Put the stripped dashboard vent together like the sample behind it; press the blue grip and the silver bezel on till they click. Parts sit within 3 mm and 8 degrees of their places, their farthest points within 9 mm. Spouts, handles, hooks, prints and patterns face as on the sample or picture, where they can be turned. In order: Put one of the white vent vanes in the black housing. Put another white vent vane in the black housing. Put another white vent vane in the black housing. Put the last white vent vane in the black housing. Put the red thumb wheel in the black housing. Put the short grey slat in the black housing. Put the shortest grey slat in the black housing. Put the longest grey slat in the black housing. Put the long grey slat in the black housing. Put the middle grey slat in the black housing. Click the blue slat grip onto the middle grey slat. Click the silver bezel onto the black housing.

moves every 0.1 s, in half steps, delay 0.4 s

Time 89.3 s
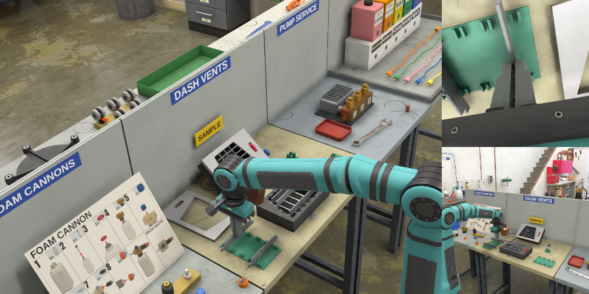C535 R491795564500600500423500564002

R601486562
R601494562
R600494563
R600494563
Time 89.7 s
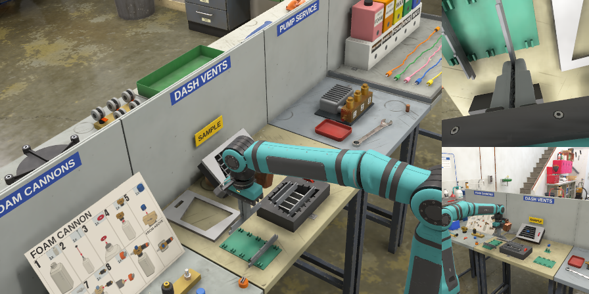C535 R499783570500600500423500564002

R600496563
R598502559
R591512555502498499500
R564524538
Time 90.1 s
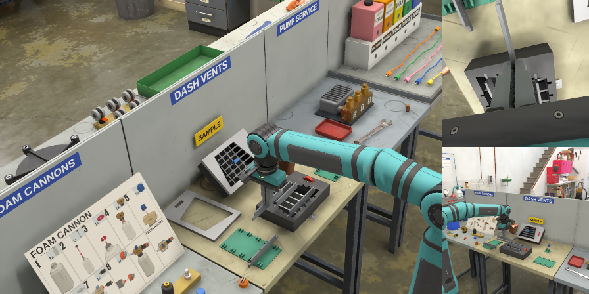C535 R517781581499600499423500563002

R535532521
R513526507
R504514502
hold
